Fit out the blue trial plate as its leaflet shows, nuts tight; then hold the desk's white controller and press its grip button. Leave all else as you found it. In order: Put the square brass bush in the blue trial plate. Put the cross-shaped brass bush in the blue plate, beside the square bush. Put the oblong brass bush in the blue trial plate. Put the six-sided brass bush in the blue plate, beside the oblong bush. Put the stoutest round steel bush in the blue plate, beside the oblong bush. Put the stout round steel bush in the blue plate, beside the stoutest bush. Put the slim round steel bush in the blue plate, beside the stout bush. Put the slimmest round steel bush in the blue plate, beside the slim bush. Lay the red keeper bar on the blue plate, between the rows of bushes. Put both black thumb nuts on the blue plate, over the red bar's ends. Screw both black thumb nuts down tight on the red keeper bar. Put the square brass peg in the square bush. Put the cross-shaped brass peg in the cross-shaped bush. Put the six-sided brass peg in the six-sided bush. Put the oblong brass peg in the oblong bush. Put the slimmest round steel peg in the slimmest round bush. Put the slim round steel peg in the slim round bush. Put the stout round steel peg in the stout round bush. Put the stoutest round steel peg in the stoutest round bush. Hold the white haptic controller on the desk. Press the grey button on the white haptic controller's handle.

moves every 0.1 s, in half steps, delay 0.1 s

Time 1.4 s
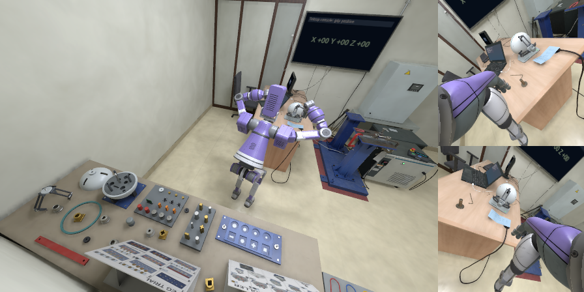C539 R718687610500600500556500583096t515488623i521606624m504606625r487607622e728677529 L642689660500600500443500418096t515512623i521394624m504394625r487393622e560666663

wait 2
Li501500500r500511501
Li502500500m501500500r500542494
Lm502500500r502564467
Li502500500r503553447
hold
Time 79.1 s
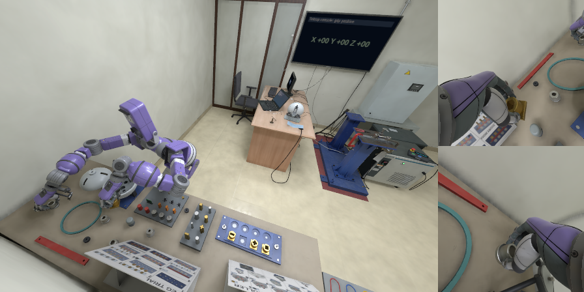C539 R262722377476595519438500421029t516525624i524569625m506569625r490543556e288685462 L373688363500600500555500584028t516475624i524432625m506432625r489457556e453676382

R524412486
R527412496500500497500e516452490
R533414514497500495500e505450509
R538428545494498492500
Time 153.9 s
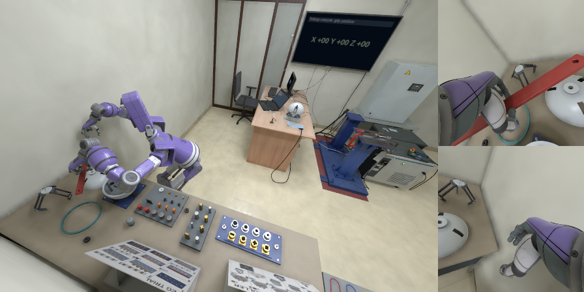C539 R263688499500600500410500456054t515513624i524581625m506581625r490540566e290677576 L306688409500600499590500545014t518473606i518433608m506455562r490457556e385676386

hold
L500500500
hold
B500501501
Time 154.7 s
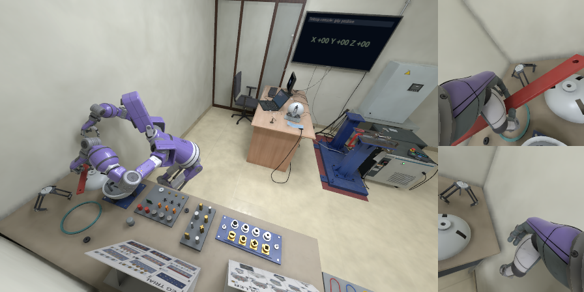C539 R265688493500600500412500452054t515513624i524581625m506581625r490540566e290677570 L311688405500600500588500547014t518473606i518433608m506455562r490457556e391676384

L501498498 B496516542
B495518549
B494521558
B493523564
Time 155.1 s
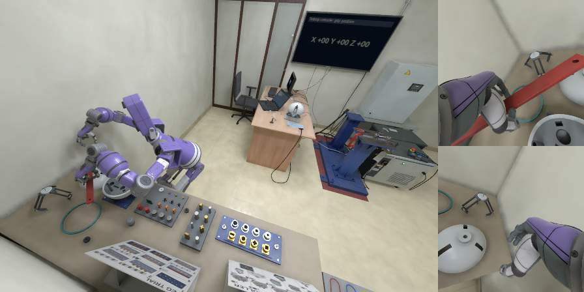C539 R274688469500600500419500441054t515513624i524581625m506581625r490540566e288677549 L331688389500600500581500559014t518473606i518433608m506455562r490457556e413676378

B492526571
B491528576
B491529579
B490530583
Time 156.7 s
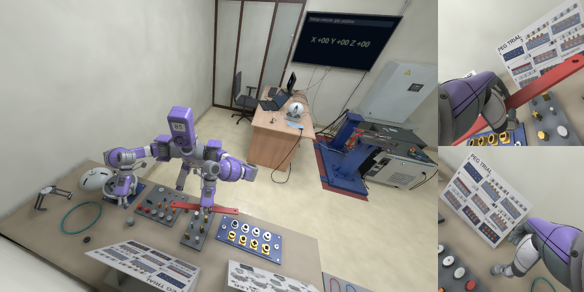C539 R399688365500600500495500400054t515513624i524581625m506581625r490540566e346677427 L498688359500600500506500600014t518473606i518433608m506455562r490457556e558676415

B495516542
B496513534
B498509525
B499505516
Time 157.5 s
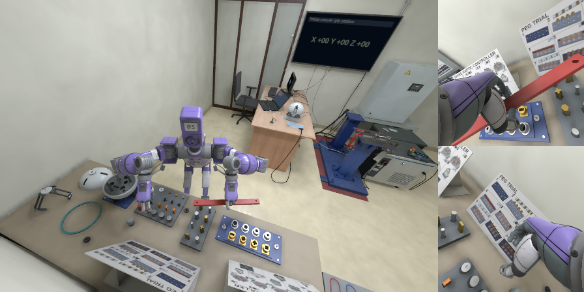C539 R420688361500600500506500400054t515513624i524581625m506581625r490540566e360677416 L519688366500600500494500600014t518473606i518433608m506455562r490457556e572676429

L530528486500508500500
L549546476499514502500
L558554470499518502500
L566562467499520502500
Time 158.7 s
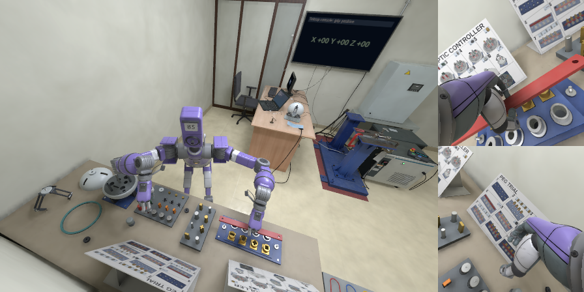C539 R421688361500600500506500400054t515513624i524581625m506581625r490540566e360677416 L555725348497600500530501595014t518473606i518433608m506455562r490457556e581694441

L512552495
L503542500
L500534500
L500520500
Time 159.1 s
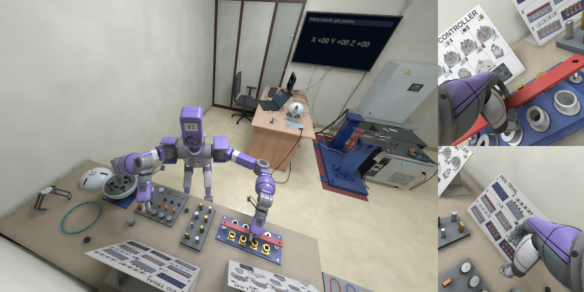C539 R421688361500600500506500400054t515513624i524581625m506581625r490540566e360677416 L557735347497600500531501595014t518473606i518433608m506455562r490457556e582697442

hold
hold
hold
L499504502501502498500
L497512500503504500500
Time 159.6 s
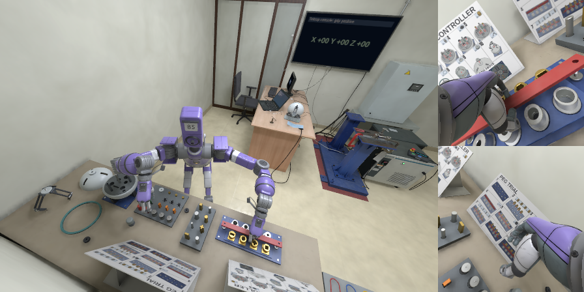C539 R421688361500600500506500400054t515513624i524581625m506581625r490540566e360677416 L557736347497600500531501595014t518473606i518433608m506455562r490457556e582698442

L497516500
L498514499
L500508500
hold
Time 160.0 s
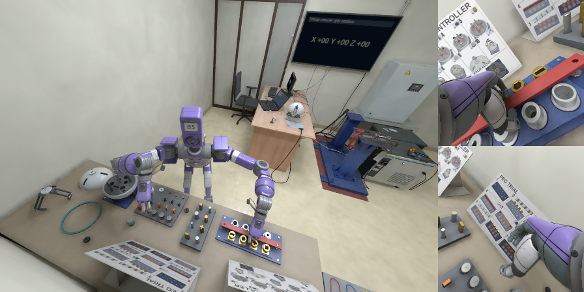C539 R421688361500600500506500400054t515513624i524581625m506581625r490540566e360677416 L556739347497600501533500595014t518473606i518433608m506455562r490457556e581699441

hold
hold
L500508500501500498500
L500518500500500497500
L499518502496500492500
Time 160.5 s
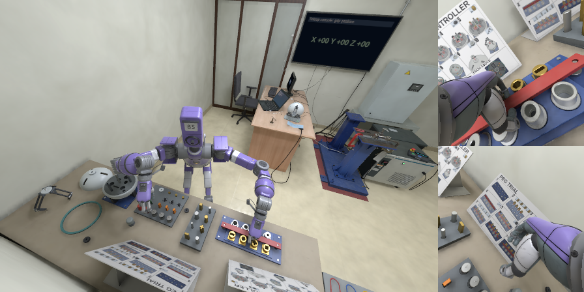C539 R421688361500600500506500400054t515513624i524581625m506581625r490540566e360677416 L556741347498600501533500595014t518473606i518433608m506455562r490457556e581699441

L499510502494500485500
L499506502494500479500
L500506500492500478500
L500506500494500482500
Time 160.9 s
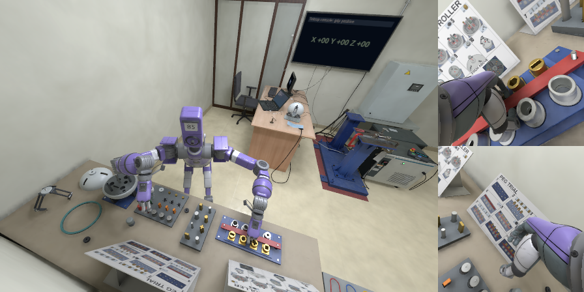C539 R420688361500600500506500400054t515513624i524581625m506581625r490540566e360677416 L557743347512599495533500595014t518473606i518433608m506455562r490457556e582699442

L500506500496500486500
hold
L500500500500500497500
hold
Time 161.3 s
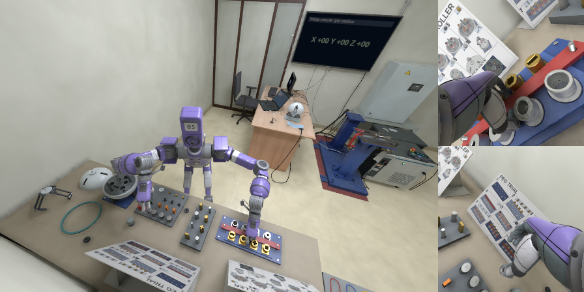C539 R421688361500600500506500400054t515513624i524581625m506581625r490540566e360677416 L557744347517598494533500595014t518473606i518433608m506455562r490457556e582700443

hold
L500500500500502500500t501493498i501507497
Lt500498499i500503499
Lt500501500i500499500
L500496500t500502500
L500482500t500502500i500498500
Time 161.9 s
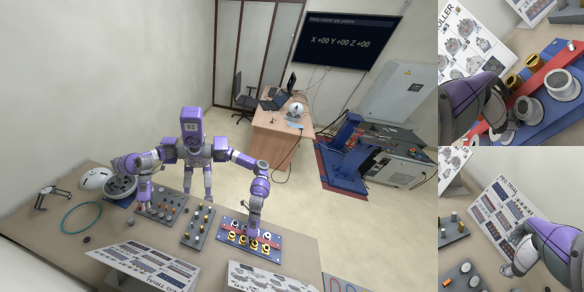C539 R421688361500600500506500400054t515513624i524581625m506581625r490540566e360677416 L557744347517598494534500594015t518473607i518432608m506455562r490457556e582700443

L500464500t499503500i500498500e499482494
L500452500t499503500i499497500m500500501r500500501
L499448502m500501505r500501505
L492448504502498501500t499506500i499493500m500502507
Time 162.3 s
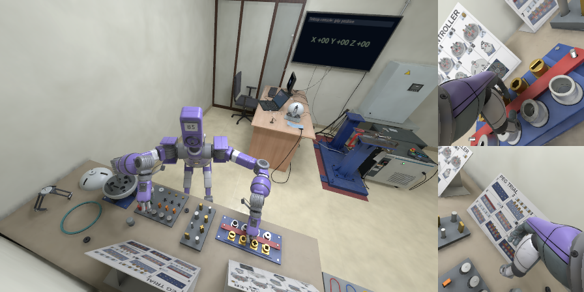C539 R420688361500600500506500400054t515513624i524581625m506581625r490540566e360677416 L557736347517598494533500594020t517477607i517429608m506455563r490457556e582696442

L482444509502496501500t498506500m500502507r500501505
L466440519502490504500t499505500m500501507r500501505
L451430527499484507500m500500505r500501505
L442428532501480508500t500501500r500501504
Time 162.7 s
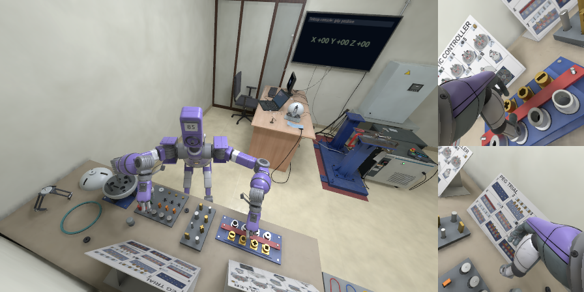C539 R421688361500600500506500400054t515513624i524581625m506581625r490540566e360677416 L550723351514599495527501596028t516483607i517423608m506457573r490459564e582693441

L437426536502480510500i499500499
L434424536502480510500e488468480
L432422538502480510500e487464479
L432422538502478510500e482462472
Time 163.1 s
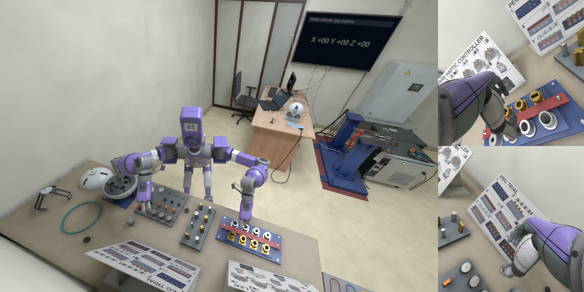C539 R421688361500600500506500400054t515513624i524581625m506581625r490540566e360677416 L539709357509600498514501599029t516483607i516423607m506457574r490459566e580687438

L435426534502480510500e480466468
L438428534501480508500e474462468
L446436531502482507500e475462471
L457450524502486507500e476468475
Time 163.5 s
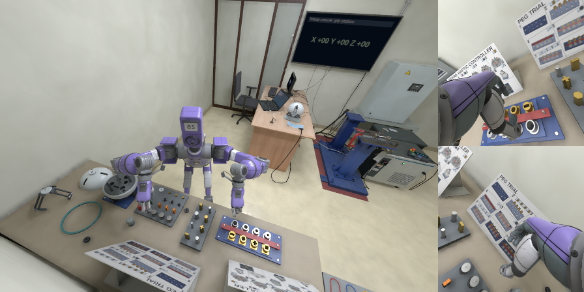C539 R421688361500600500506500400054t515513624i524581625m506581625r490540566e360677416 L526694365503600499500501600029t516483607i516423607m506457574r490459566e575680432

L469464516502492504500e483476483
L485482508
L495496503502498501500
hold
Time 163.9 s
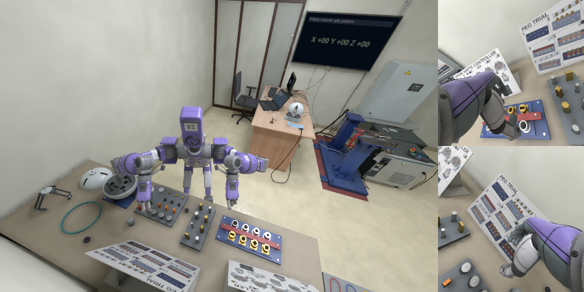C539 R421688361500600500506500400054t515513624i524581625m506581625r490540566e360677416 L520688368501600500494500600029t516483607i516423607m506457574r490459566e573676430

L500500500500500500500
L500500500
B493496502
B481488506
B467479510
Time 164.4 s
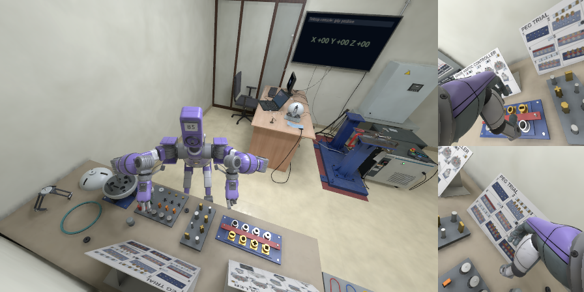C539 R421689362500600501507501400054t515513624i524581625m506581625r490540566e359677418 L520689369500600500494500600029t516483607i516423607m506457574r490459566e571677433

B456472513
B451468515
B451468515
B455471514
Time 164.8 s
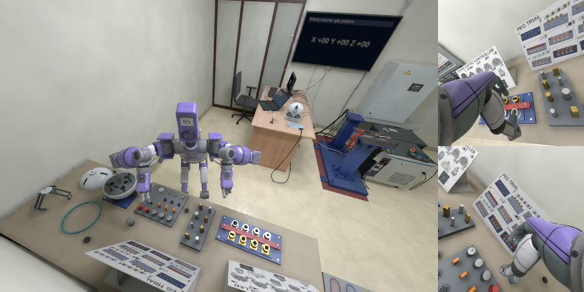C539 R412688378500600500510500401054t515513624i524581625m506581625r490540566e349677432 L512688389500600500490500599029t516483607i516423607m506457574r490459566e560676456

B465478511
B477486508
B490493504
B500495501
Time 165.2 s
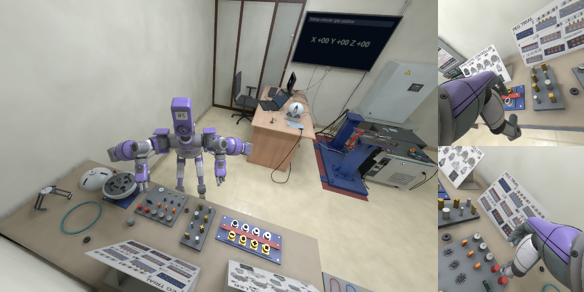C539 R406688390500600500513500401054t515513624i524581625m506581625r490540566e343677440 L505688403500600500487500599029t516483607i516423607m506457574r490459566e554676469

B505492501
B505485504
B505478506
B506472507
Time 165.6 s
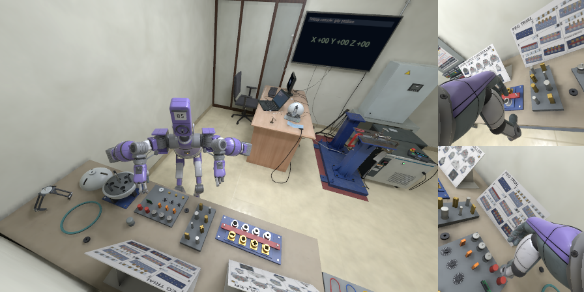C539 R404688387500600500514500401054t515513624i524581625m506581625r490540566e339677436 L503688401500600500486500599029t516483607i516423607m506457574r490459566e549677467

B508467507
B509465508
B509463509
B509463510
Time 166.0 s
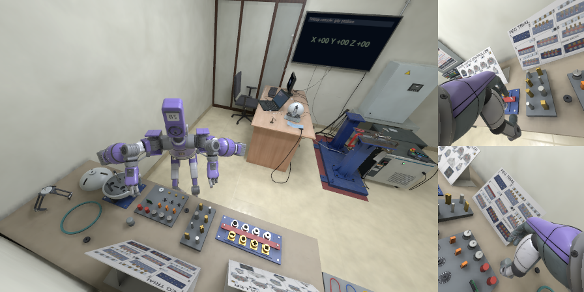C539 R394688381500600500516500401054t515513624i524581625m506581625r490540566e327677428 L493688397500600500484500599029t516483607i516423607m506457574r490459566e537677464

B509463509
B509465509
B508468508
B507472507
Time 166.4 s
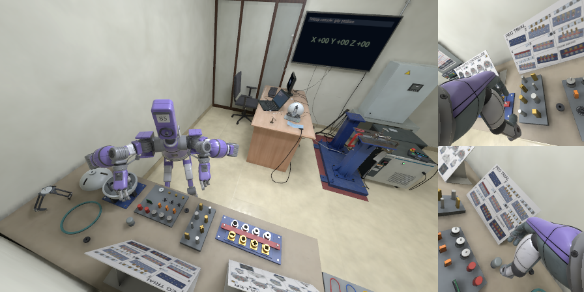C539 R384688374500600500519500402054t515513624i524581625m506581625r490540566e316677420 L482688393500600500482500598029t516483607i516423607m506457574r490459566e525676461

B506478505
B504483504
B503490503
hold
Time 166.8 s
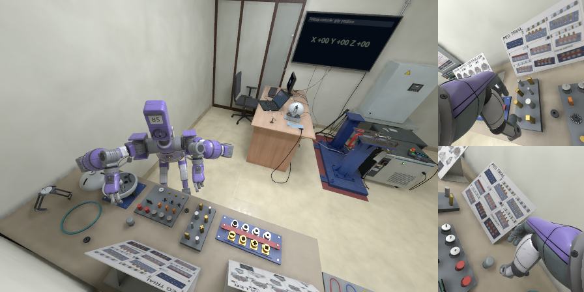C539 R377688370500600500520500402054t515513624i524581625m506581625r490540566e310677416 L475688391500600500480500598029t516483607i516423607m506457574r490459566e519676459

hold
hold
hold
hold
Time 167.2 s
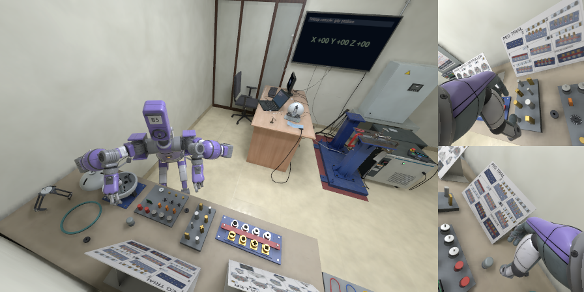C539 R378688370500600500520500402054t515513624i524581625m506581625r490540566e310677416 L475688391500600500480500598029t516483607i516423607m506457574r490459566e519676460

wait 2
Li500499501
Lt501502505i500496507m500500506
Lt503509513i502487515m499496523
Lt500519516i505478516m499473544
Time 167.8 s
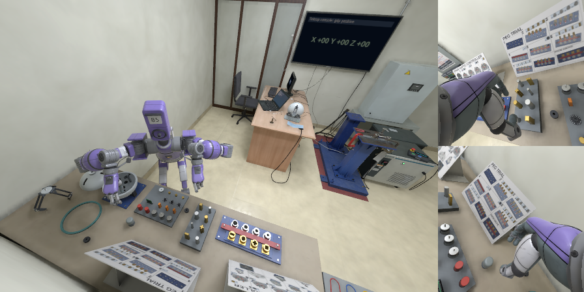C539 R378688370500600500520500402054t515513624i524581625m506581625r490540566e310677416 L475688391500600500480500598034t517486612i516417615m506457581r490459566e519676459

Lt499525512i507477510m500449545
Lt498520505m501442528
Lt500510500m501466508
Lt499504499i502498500m501481499
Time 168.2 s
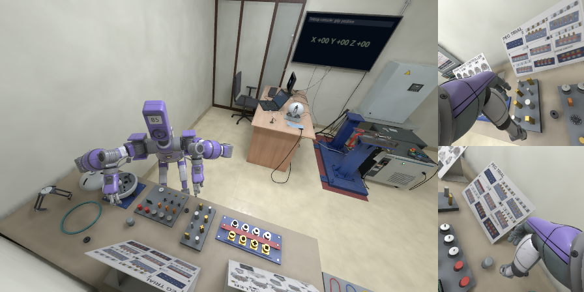C539 R378688370500600500520500402054t515513624i524581625m506581625r490540566e310677415 L475688391500600500480500598095t516510624i523395624m506405627r490459566e519676459

Li501499500
hold
R494504495500502500500t500501500m500499500 L496506499500504500500t499490501i500510501m500508500
R479514485500504500500t500507500i499497500m500497500 L488522495500510500500t500484501i500512501m500513500
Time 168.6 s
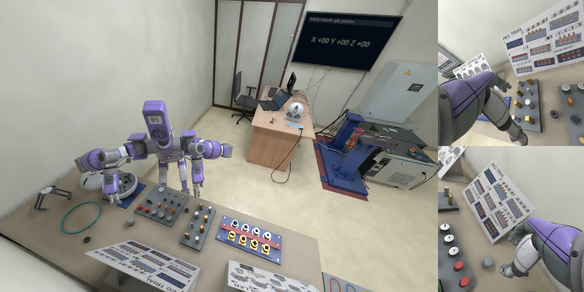C539 R377688370500600500520500402054t515513624i524581625m506581625r490540566e310677416 L475688390500600500480500598096t515512623i524394624m506394625r490459566e519677459

R458526473500508500500t500502500i500498500m500498500 L479540493500518500500t500484501i500512500m500513500
R439538460500512500500t500504500m500498500 L469558490500528500500t500487500i500511500m500512500
R427546453500516500500t501511499i500494500m500494499r500500498 L463570488500534500500t500487500i500513500m500512500
R421550448500516500500t500502500i500499500m500499500r501500500 L460576485500536500500t500492500i500513500m500512500
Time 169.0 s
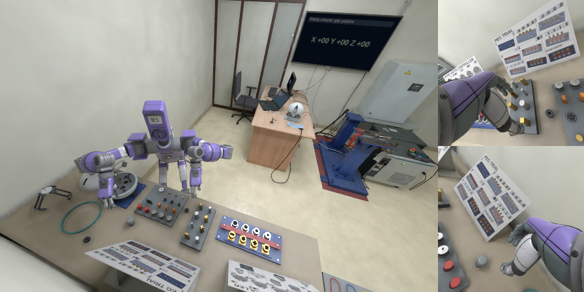C539 R368694364500600500514500401047t515517624i524579625m506579625r490540566e305682419 L470697389501600500495500600068t515493624i524410625m506410625r490459566e520682459

R418552445500518500500t500498500m500499500 L457580486502538501500t500494500i500506500m500510500
R418552445500518500500i500502500r500500501e471520525 L456580484500538503500t500496500i500505500m500505500e501538496
R417552444499518502500 L461584488499536502500t500499500i500501500m500501500e500534497
R417550447497516500500 L471584491499526502500t500492500i500505500m500502500r500500499
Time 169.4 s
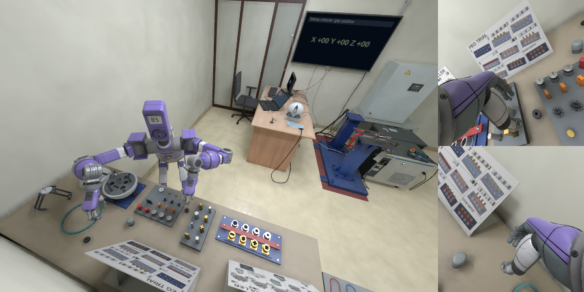C539 R352705353500600501502501400045t515517624i524577625m506577625r490540566e299687424 L462713386500600500522500598049t515485624i524420625m506421625r490459566e520690458

R417552447499516502500 L483578496500516500500t500501500i500501500m500501500r500501500
R418554445500518500500 L493562496t500493499i500504500m500505499r500500499
R429556451500516500500 L498538499t500502500i500499500m500501500r500500501
R444566464497512500500 L500520500
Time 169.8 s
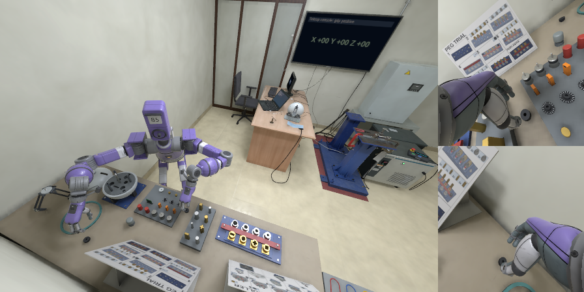C539 R335715342500600501490501401046t515516624i524577625m506577625r490540566e297691426 L458728385500600500531500595042t515481624i524424625m506424625r490460565e520696458

R467566478497506500500 Li500499500
R485558490 Lm500499500
R497538497
hold
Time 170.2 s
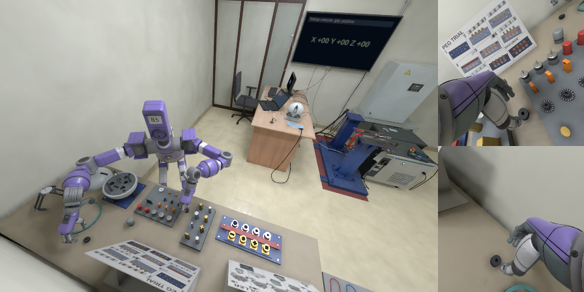C539 R328728338500600500486500401046t515516624i524577625m506577625r490540566e296695427 L458729385500600500531500595045t515483624i524423625m506423625r490460566e520696458

hold
hold
R500500500
R500502500t500502500i500498500m500498500 L500502500t500498500i500502500m500502500
R500518500500502500500t500504500 L500518500t500496500r500500499
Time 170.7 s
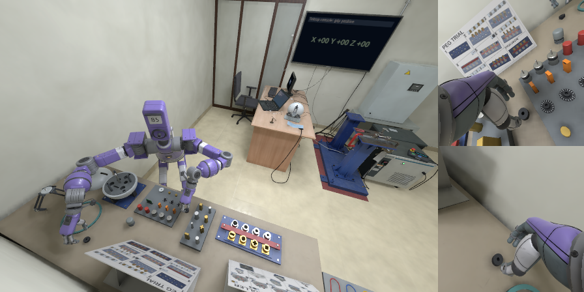C539 R328729338500600500486500401044t515517624i524577625m506576625r490540566e296695427 L458729385500600500531500595044t515483624i524424625m506424625r490460566e520696458

R502536501t500502500m500499500 L500536500500502500500t500498500i500501500m500501500r500501500
R502550501e496506505 L500550500i500501500r500501500
R503554500 L500554500t500501500r500500501
R503550500 L500550500r500499500
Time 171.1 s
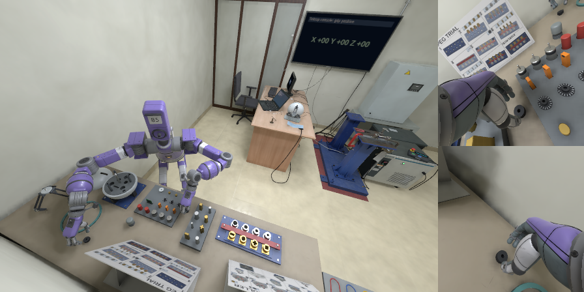C539 R329739338500600500485500401042t515519624i524576625m506575625r490540566e296696428 L458739385500600500532500595042t515481624i524425625m506424625r490460566e520700459

R502544501 L501542498
R502528501 L501528498
hold
R500502500
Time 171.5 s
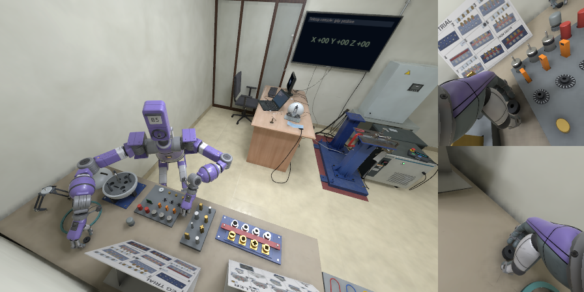C539 R329744338500600500485500401042t515519624i524576625m506576625r490540566e295698428 L459744385500600500532500595042t515482624i524425625m506424625r490459566e520703460

Rt500501500i500498500m500498500 Lt500498500i500502500m500502500
Rt500506500i500492500m500492500 Lt500492500i500507500m500507500
Rt500511500i500488500m500488500 Lt500488500i500512500m500511500
Rt500511500i500488500m500488500 Lt500489500i500512500m500511500
Rt500510500i500494500m500495500 Lt500499500i500501500m500501500
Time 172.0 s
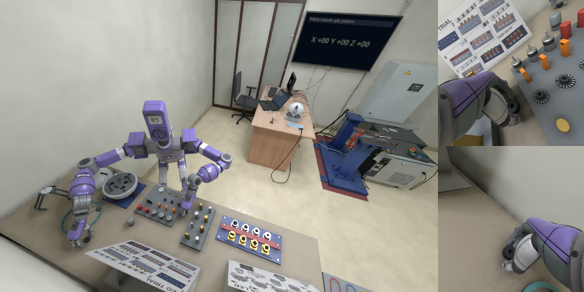C539 R329744338500600500485500401026t515526624i524567626m506567625r490540566e295698428 L459744385500600500532500595026t515474624i524433626m506432625r490459566e520703460

Rt500501499i500498499m500499499 Lt501493498i499502499m500501499r500500499
Rt501509497i499495498m500496497r500500498 Lt502484494i499505497m500504497r500500497
Rt502517494i498491497m500491496r500500497 Lt502480494i499509497m500508497
Rt502521494i498490497 Li499510497r500500497
